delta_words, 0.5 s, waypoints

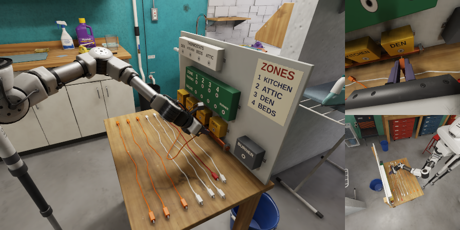R 143 490 669, 69 64 33, 42 1 -91, 13. Base. Camera 585, 0 52 85, 100 0 0

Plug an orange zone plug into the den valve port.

R right 23 away 9 close 13 B500500500
